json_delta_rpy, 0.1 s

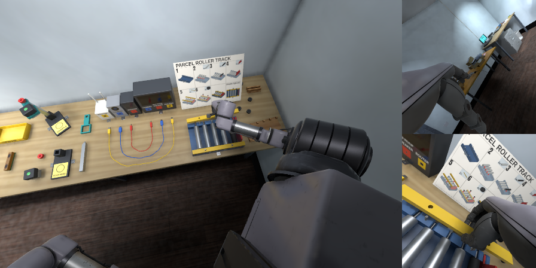R 339 -483 118, -6 5 -100, 65 -75 -8, 18, tips 14 30 124, 22 62 125, 5 62 125, -12 42 57, -27 39 52. L 435 496 296, -26 37 -89, 11 -91 -41, 96, tips 15 12 123, 26 -105 124, 5 -106 125, -16 -106 122, -40 -102 103. Base. Head -60 68. Camera 188 -49 924, 19 -32 -93, -87 -50 0

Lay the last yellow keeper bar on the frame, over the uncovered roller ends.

{"right": {"position": {"x": -1.8, "y": 0.6, "z": -2.9}, "grip": 0.03}}
